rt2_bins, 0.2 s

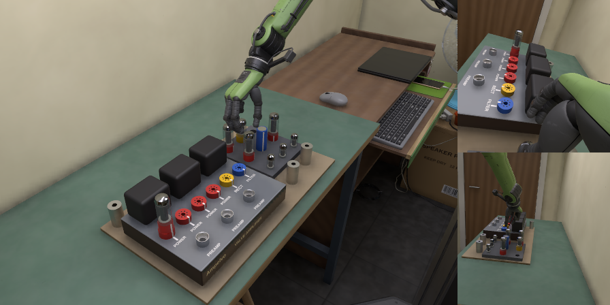R 416 -377 140, -5 28 -96, 93 37 5, 38, tips 15 20 124, 24 73 125, 7 73 125, -10 40 66. Base. Camera 635 435 653, -17 -80 -58, -98 21 -1

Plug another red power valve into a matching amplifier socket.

0 124 122 127 131 136 135 154 128 128 128 128 128 128 128 128 128 128 128 128 128 128 128
